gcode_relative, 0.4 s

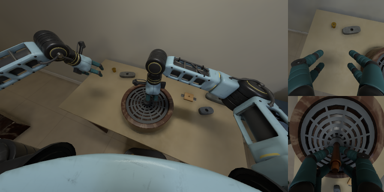R 401 6 133, -3 2 -100, 100 7 -3, 9, tips 18 -12 131, 19 14 131, -19 6 128, -19 -4 128. L 491 328 206, 48 -2 -88, -3 -100 0, 61, tips 19 39 131, 19 -38 131, -19 -39 131, -19 39 131. Base. Head 7 56. Camera 123 10 564, 55 7 -83, 12 -99 0

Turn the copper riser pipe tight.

T1 G91 G1 X-8.1 Y2.7 Z-0.2 A0.2 B0.2 C-24.0 S0.0
T1 M100 (thumb) -0.9 -19.2 9.1
T1 M100 (index) 1.0 26.9 16.0
T1 M100 (middle) 0.0 18.9 11.0
T1 M100 (ring) 0.0 -18.1 10.9
T2 G91 G1 X0.0 Y0.0 Z0.0 A0.0 B0.0 C0.0 S61.5
